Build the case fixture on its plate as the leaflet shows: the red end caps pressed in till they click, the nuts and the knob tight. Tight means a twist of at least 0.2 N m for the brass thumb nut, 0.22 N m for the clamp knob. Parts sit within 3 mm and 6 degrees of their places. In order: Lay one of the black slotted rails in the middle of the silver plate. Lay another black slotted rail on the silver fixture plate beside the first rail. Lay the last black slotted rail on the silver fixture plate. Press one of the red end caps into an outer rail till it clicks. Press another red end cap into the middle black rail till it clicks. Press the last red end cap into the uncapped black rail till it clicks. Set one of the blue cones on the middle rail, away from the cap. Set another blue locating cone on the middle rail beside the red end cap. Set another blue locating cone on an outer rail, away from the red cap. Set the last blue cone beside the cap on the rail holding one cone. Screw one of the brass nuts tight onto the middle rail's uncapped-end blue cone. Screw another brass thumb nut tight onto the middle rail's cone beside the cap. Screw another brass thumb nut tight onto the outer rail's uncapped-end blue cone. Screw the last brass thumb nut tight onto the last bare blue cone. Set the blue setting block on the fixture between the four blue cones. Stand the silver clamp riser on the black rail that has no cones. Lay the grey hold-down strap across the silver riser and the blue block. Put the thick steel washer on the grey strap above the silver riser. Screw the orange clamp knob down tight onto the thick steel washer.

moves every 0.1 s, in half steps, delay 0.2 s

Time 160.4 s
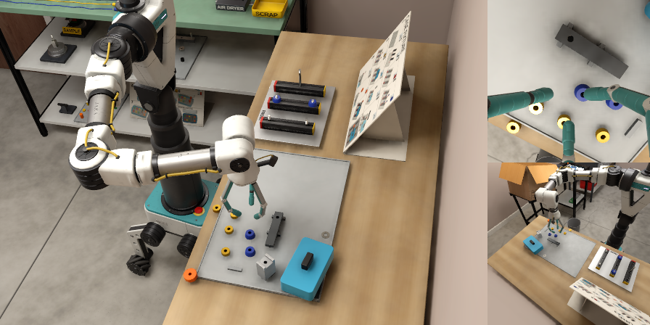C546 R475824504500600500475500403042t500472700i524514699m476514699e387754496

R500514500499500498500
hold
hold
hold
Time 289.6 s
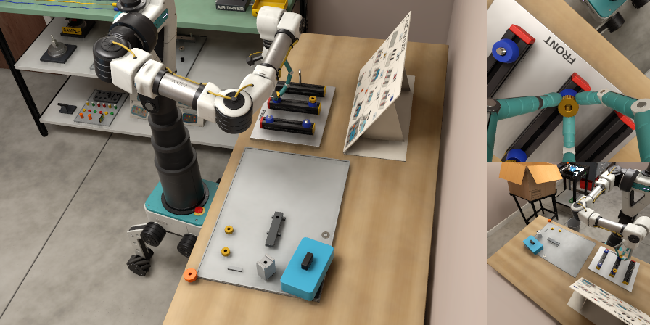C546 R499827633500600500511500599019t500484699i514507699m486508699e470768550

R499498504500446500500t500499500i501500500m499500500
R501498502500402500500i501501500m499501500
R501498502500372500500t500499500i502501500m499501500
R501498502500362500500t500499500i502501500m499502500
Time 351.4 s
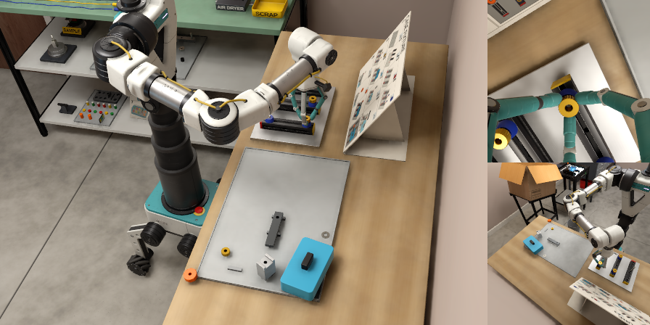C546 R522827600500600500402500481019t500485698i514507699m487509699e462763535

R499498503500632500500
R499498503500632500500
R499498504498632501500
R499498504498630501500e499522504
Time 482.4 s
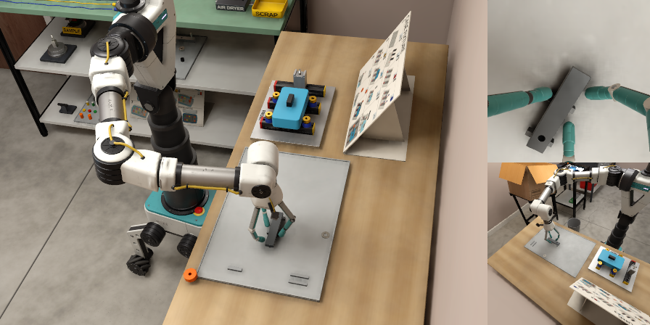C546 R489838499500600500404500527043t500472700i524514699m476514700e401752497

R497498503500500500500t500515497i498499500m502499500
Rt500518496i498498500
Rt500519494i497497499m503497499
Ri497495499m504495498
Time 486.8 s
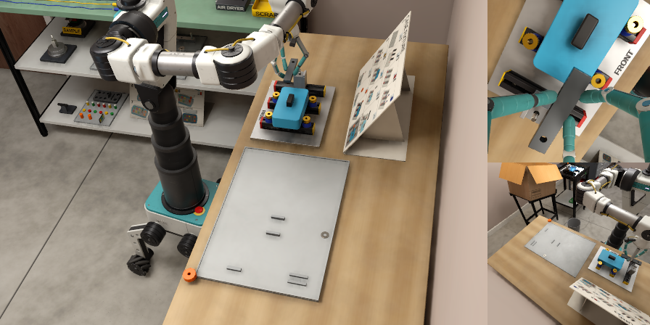C546 R510809639501600500404501527029t500478699i518510699m483511699e474737557

hold
hold
R499500503
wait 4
R503500501
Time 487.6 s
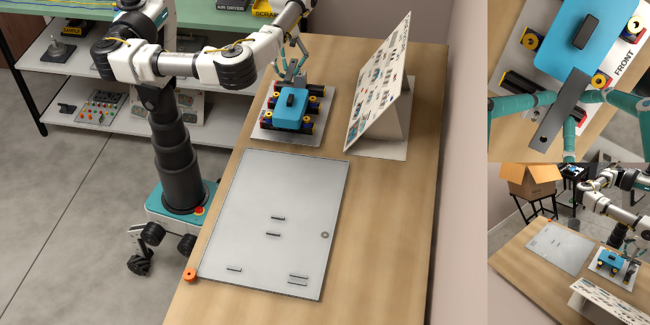C546 R510809639501600500404501527029t500478699i518510699m483511699e474737557

R506502500499500503500
R510504499
R513504500499502504500
R513504500
R511504500501502504500
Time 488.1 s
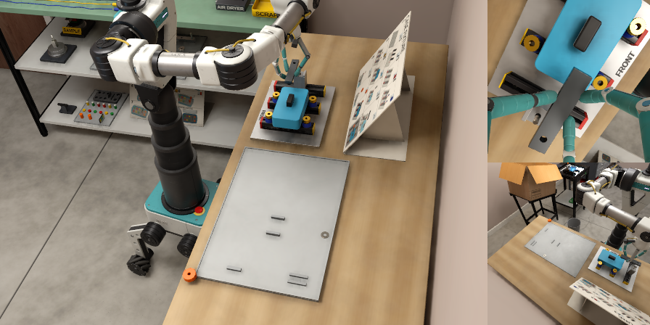C546 R511810638500600500404500527029t500478699i518510699m483511699e474737557

R511504500
R511502500501500504500
R511502500
R511504500499500503500
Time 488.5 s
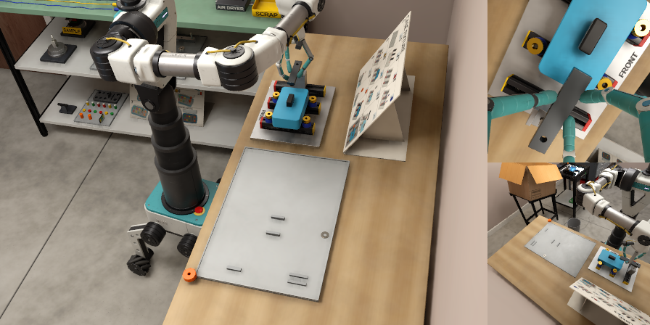C546 R513811638498600500404498528029t500478699i518510699m483511699e475738558

R507506502
R503508503
R499510503
R499512503
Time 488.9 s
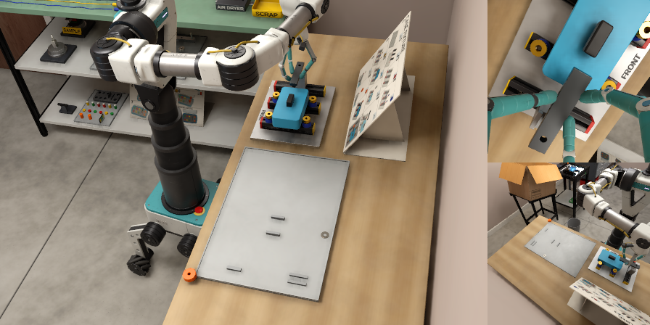C546 R515812637496600500404496528029t500478699i518510699m483510699e475739559

R499512503
R499510503
R497510503
R496510501
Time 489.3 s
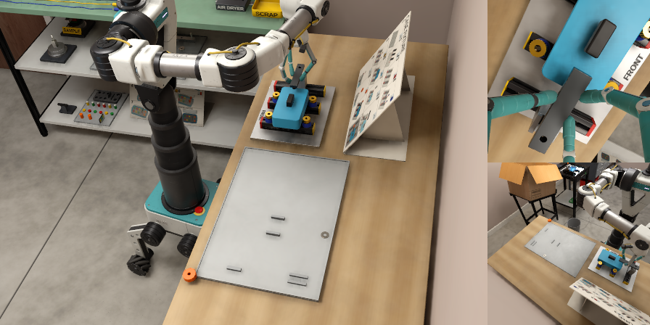C546 R515814637496600500404496528029t500478699i518510699m483511699e476740559

R498510501
R499508503
R499506503
R501502502
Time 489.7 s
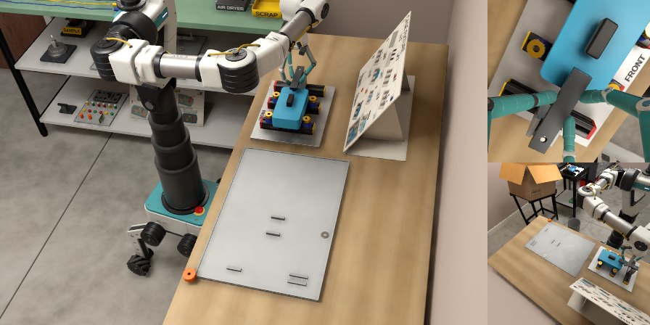C546 R515817637496600500404496528029t500478699i518510699m483510699e476742559

R501502502
R503500501
hold
R501500504
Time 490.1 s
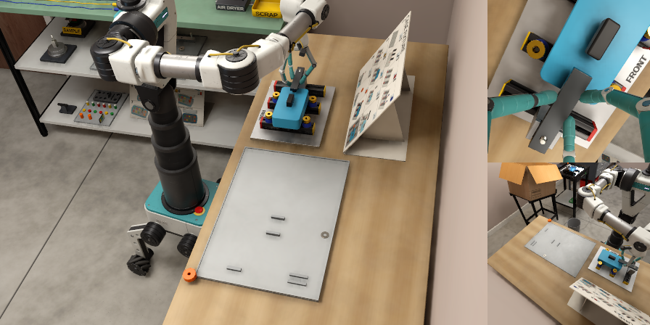C546 R515817637496600500404496528029t500478699i518510699m483511699e476742559

R499502503
R499504503
R497506503
R497508503
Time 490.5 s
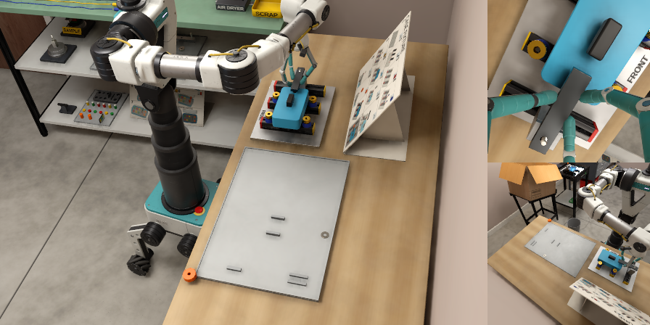C546 R515818637496600500404496528029t500478699i518510699m483511699e476742559

hold
R499502503
R499498503
Rt500503502i499499501m500499502
Rt500505503m500498503
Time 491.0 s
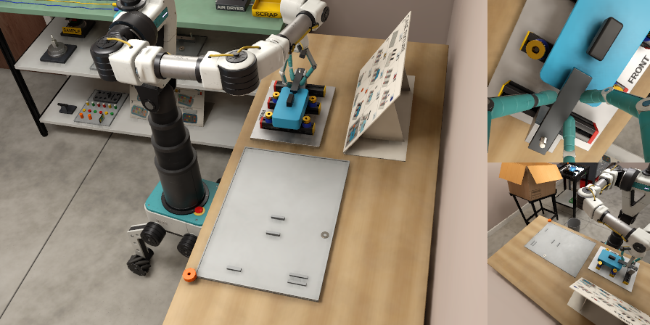C546 R515819637496600500404496528029t500478698i518510699m483511698e476743559

Rt500506503i499498501
Rt500509500i498496499m501496501
Rt500510497i498495499m501494499
Rt500506498i499497499m501497499
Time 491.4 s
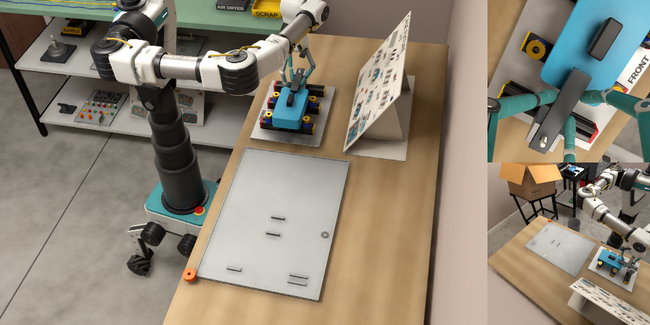C546 R515819637496600500404496528030t500478703i517511701m482511702e476743559

Rt500500499i500499500m500500499
Rt500498500i501501500m499501500
Rt500498500i502501500m498501500
Rt500498500i503501500m497501500
Rt500497500i503501500m497501500
Rt500494499i506503500m495502500
Rt500493498i509504499m493503499
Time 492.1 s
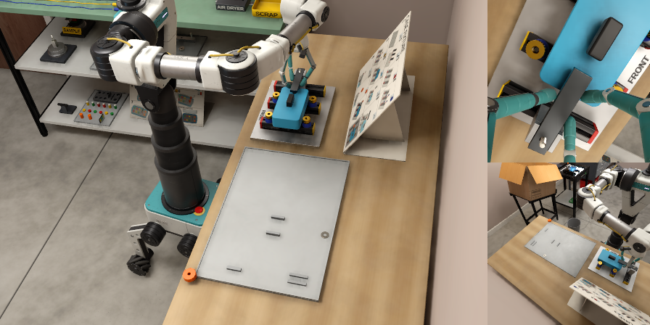C546 R515819637496600500404496528034t500476702i519513700m481513701e476743559

Rt500496498i506502499m495502498
Rt500499499i501500500m498501499
Rt500501499i498499500
hold
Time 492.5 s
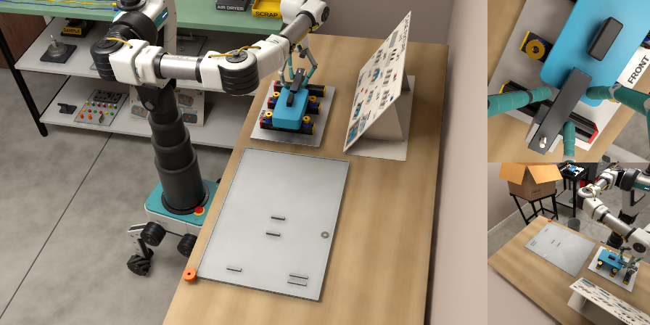C546 R515819637496600500404496528049t500469700i527516700m474515700e476743559

Rt500501500
hold
R499490503
R499472503
R500454489
R503444461
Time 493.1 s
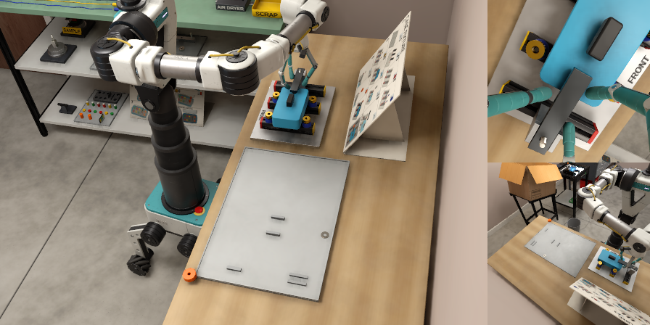C546 R515819637496600500404496528047t500470700i525515700m474515700e476743559

R505452428
R506468403501500502500
R505486401
R506496420
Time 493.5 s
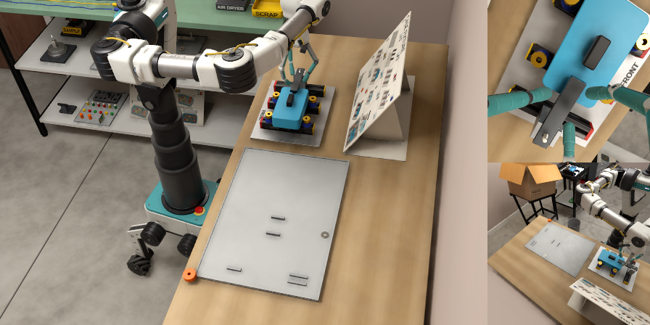C546 R516810631496600500404497528047t500470700i525515700m474515700e473739554

R503500448
hold
R501498496
hold
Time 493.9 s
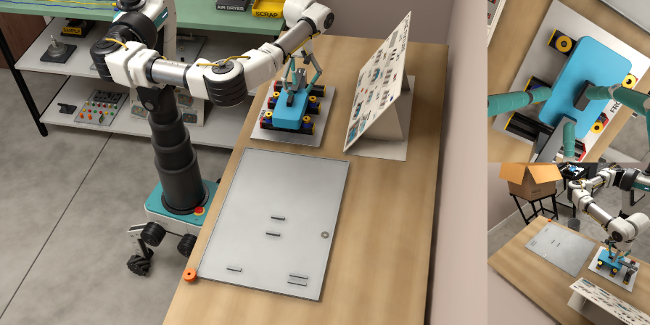C546 R517809616495600501404495528047t500470700i525515700m474515700e468739543

hold
R499498503
Rt500498500i502501500m498501500
Rt500483503i515508503m485508503
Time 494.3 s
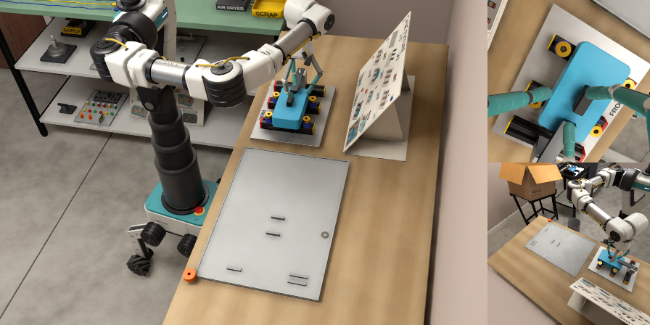C546 R517809615495600500404495528047t500470700i525515700m474515700e468738543

Rt500465504i535520504m465520504
Rt500449501i547527501m457524501
Rt500453497i541524497m458524496
Rt500469495i525514495
Rt500487497
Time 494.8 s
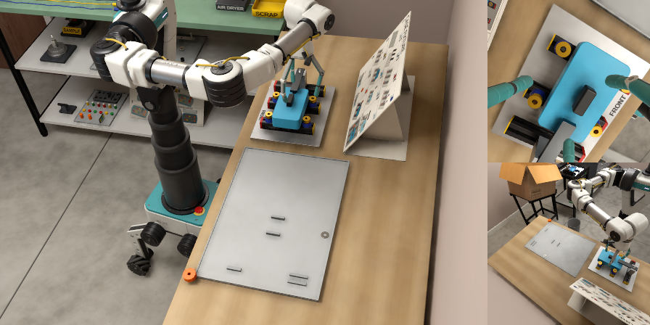C546 R517809615495600500404495528121t500434704i558534704m442533704e468738543

hold
Ri501501500
R499490503t500506500i495498500m504498500
R499474503t500511500i490495500m509495500
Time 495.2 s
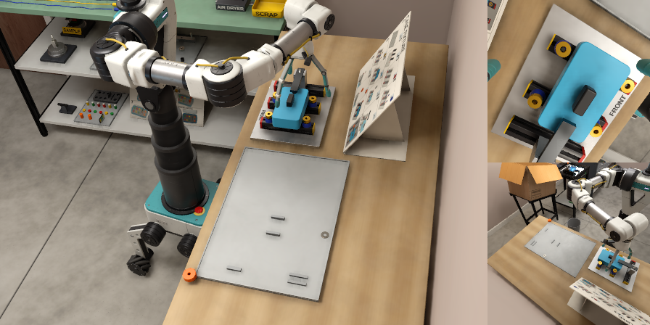C546 R517809615495600500404495528175t500404699i583548699m417548700e468738543

R500462487499496498500t500512500i490494500m510494500
R502464457499490498500t500512500i490494500m510495500
R504476427500482500500t500512500i490494500m510495500
R506488407500476500500t500512500i490494500m510495500
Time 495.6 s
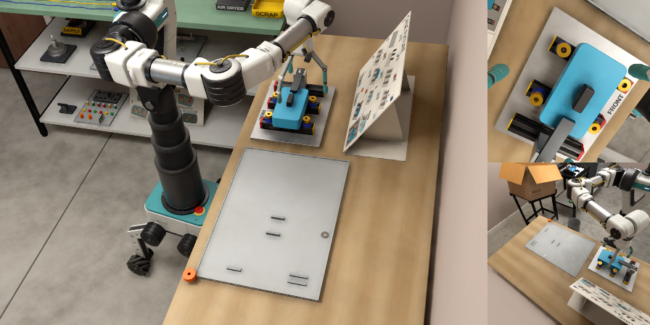C546 R517805614496600500404496527156t500416699i573542700m427542700e467737543

R505494401502474499500t500512500i490494500m509494500
R505498401499474498500t500512500i490494500m509494500
R506498401499474498500t500512500i490494500m510494500
R506498403499474498500t500512500i490494500m510494500
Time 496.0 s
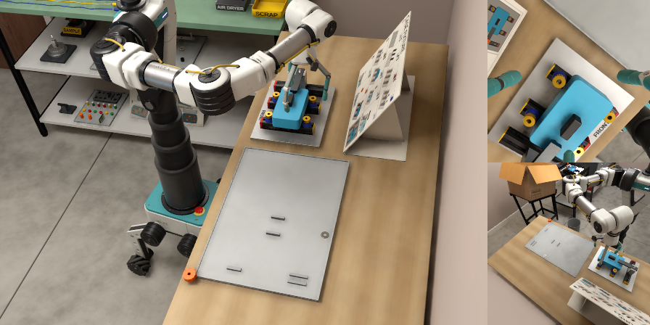C546 R518803597496600501401496513126t500432700i560535700m439535700e461736534

R508498402500474500500t500512500i490494500m510494500
R507498400500474500500t500512500i490494500m510494500
R507498400499476498500t500512500i490494500m510494500
R507496400499476498500t500512489i490494496m510494500
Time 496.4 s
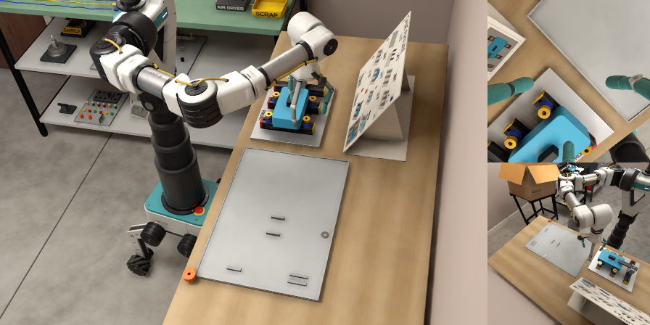C546 R520803579497600500400497497096t500448700i547527700m451528700e453737525

R506496401499474498500t500512479i490494487m510494490
R506496401499474498500t500512470i490494477m511494480
R506498403499474498500t500511479i490494473m510494470
R507498400499474498500t500511489i491495481m509495478
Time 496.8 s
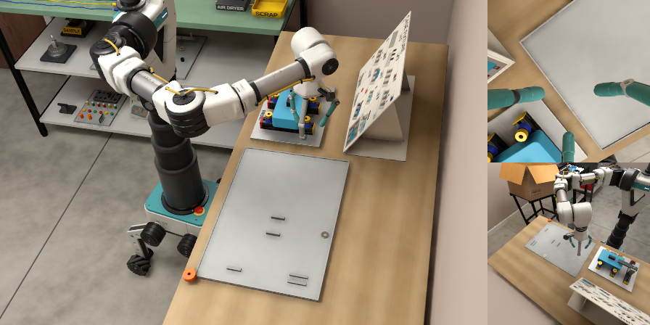C546 R521803561498600500402498482062t500465684i533519691m466520694e446738518

R507498400499474498500t500503498i492496491m508495488
R507498400499474498500t500504500i498499498m503499497
R506498401499476498500i497498500m503498499
R506496403499476498500t500503499i498499499m502499499
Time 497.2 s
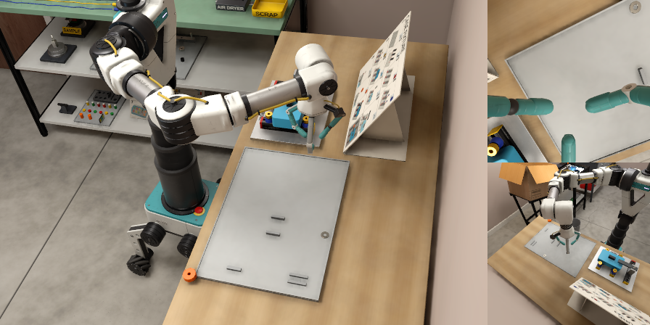C546 R523803543498600501406499466037t500475668i522512668m478513668e441739514

R506496401497474499500t500504497i494496497m506497497
R506496401497474499500t500501500i499500500m501500500
R506500401497474499500t500499501m500500501
R506506403499474498500
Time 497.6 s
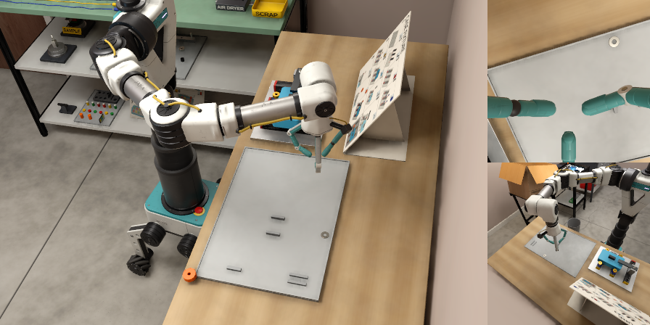C546 R524803524499600500412499452029t500480666i518510666m482511666e437740512

R507518406499476498500
R508534413499478498500
R506554426497480499500
R504572444497484499500
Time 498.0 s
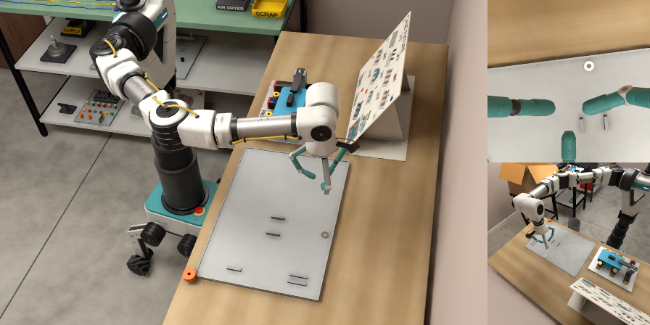C546 R526805507500600501421500439032t500478667i519511668m480511668e437740511

R502586463497490499500
R500594481
R500598494
R498598501
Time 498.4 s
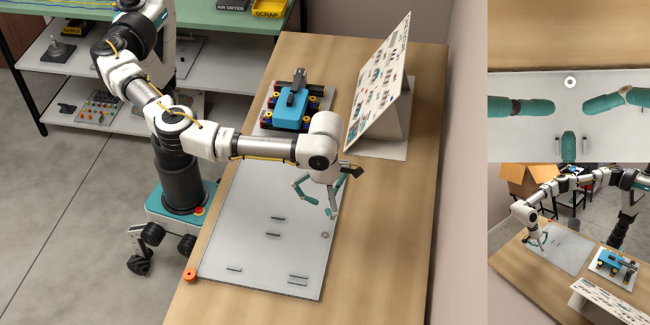C546 R527818497500600500426500432032t500478667i519511668m480511668e438746512

R499588503
R499570503
R499546503
R499522503
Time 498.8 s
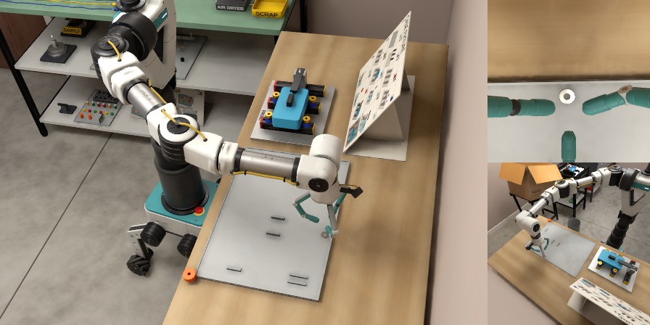C546 R527835496500600500427500432032t500478667i519511668m480511668e439754512

R497506503
hold
hold
hold
hold
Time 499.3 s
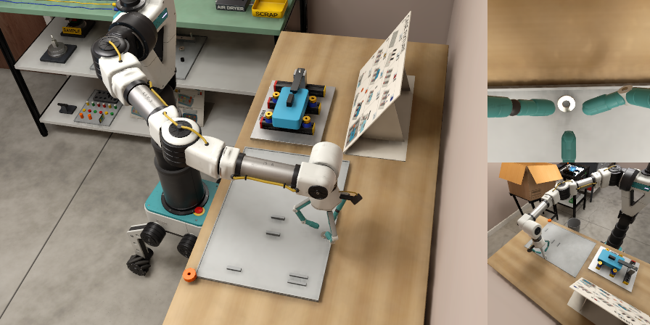C546 R527840496500600500426500432032t500478667i519511668m480511668e439757513

R499494504
hold
hold
R497496503
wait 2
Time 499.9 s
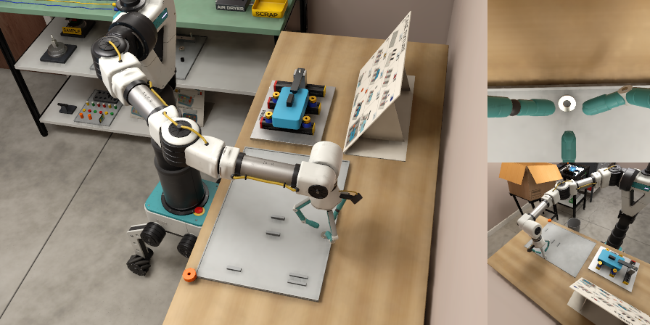C546 R527840496500600500426500432032t500478667i519511668m480511668e439757513

hold
R499500503
R499504504
R498508505
R498510505
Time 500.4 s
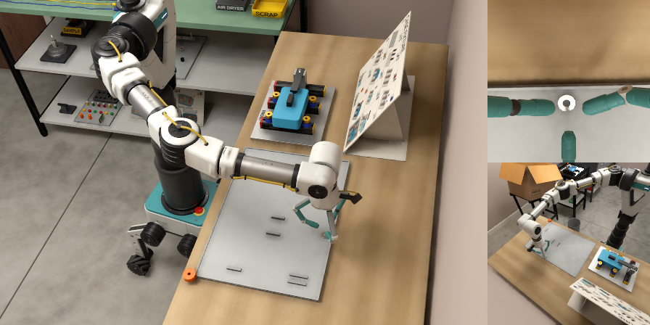C546 R527840496500600500426500432032t500478667i519511668m480511668e439757512

R497510503
R497510503
R498510505
R498510505
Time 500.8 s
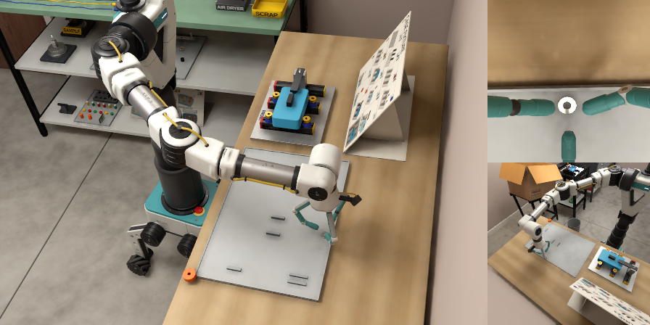C546 R527842496500600500426500432032t500478667i519511668m480511668e439758513

R498508505
R499508503
R499508503
R498508505
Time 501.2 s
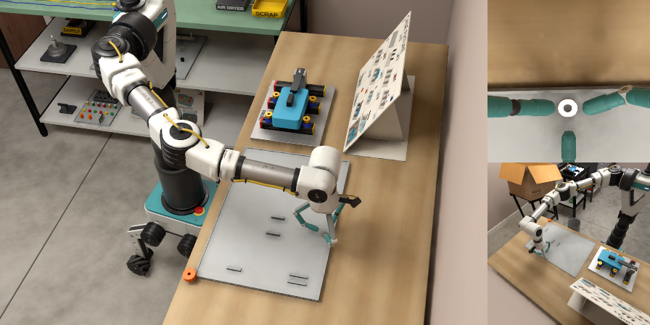C546 R527844496500600500426500432032t500478667i519511668m480511668e439759513

R498508505
R497506503
R499504503
R499504503
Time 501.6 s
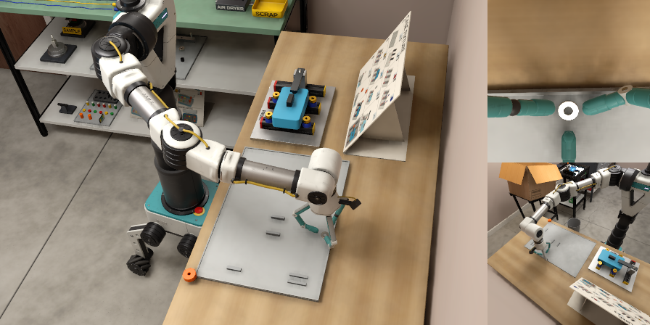C546 R527846497500600500426500432032t500478667i519511668m480511668e439760513

R499504504
R499504503
R499504503
R499504503
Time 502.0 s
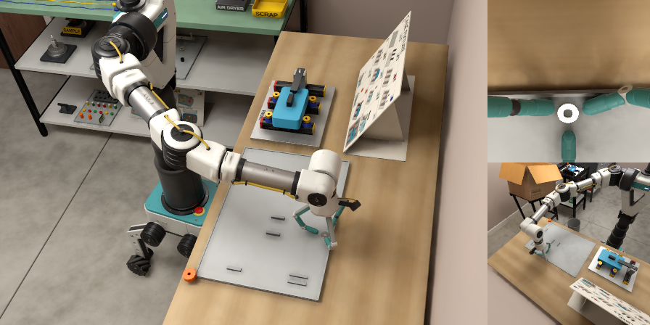C546 R527848496500600500426500432032t500478667i519511668m480511668e439760513

R499504503
R497504503
R497506503
R499496503t500499501
hold
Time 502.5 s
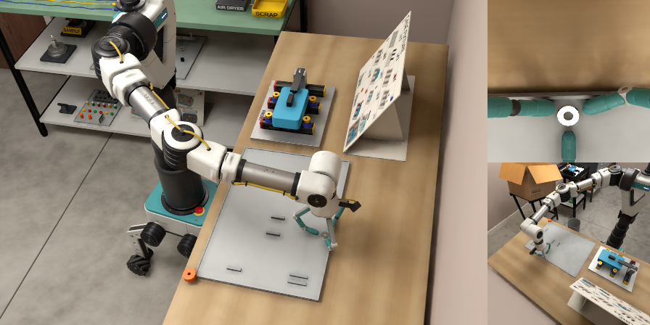C546 R527848496500600500426500432031t500478667i519511668m480511667e439761513

hold
R497498503t500499501
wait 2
Rt500503501i497498500m503498500
Rt500505500i496497500m504497500
Ri496497500m504498500
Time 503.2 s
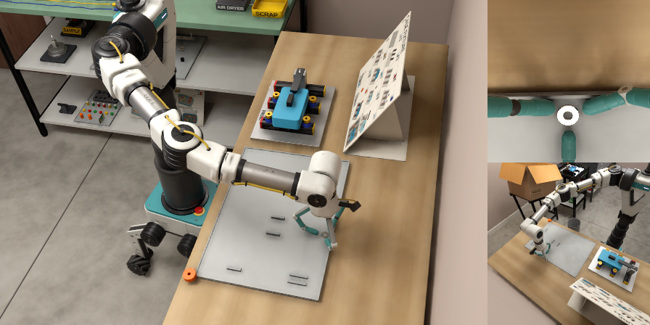C546 R527848496500600500426500432032t500478667i519511668m480511668e439761513

Rt500505500i496497500m504498500
Rt500505500i496498500m504498500
Rt500505500i496498500m504498500
Rt500499500i500501500m504498500
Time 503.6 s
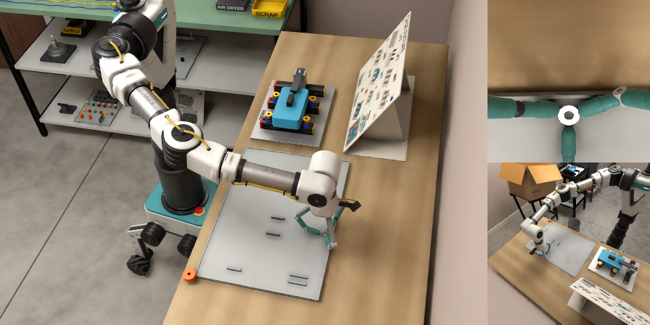C546 R527848497500600500426500432022t500483667i515508667m485509667e439761513

Rt500501499i498499499m502499499
Rt500504498i495497497m505497497
Rt500505498
R499500503
hold
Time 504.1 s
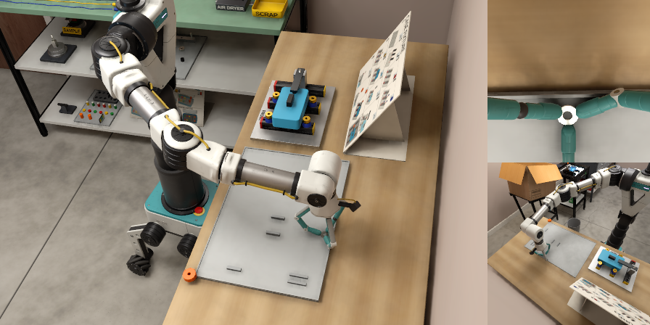C546 R527848497500600500426500432016t500486667i513507667m487507667e439761513

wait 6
R499480503t500504498i494496497m506497497
R499460503t500508496i490494494m510495494
R499426503t500510495i488493493m512494493
R498400507t500510494
R498382520t500508496i491493495m511495494
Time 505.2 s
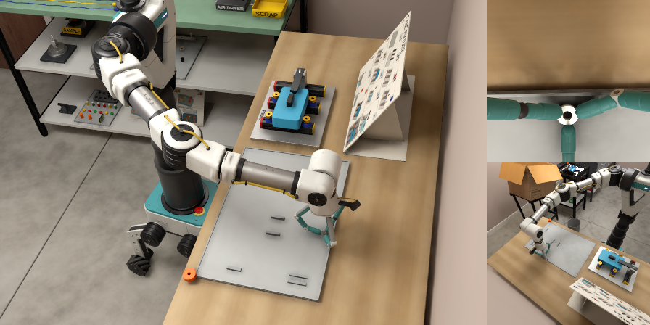C546 R526846496500600500426500432016t500486667i512508667m487507667e439760513

R498380537t500506497i493494496m509496495
R496394567
R494416591
R491448613
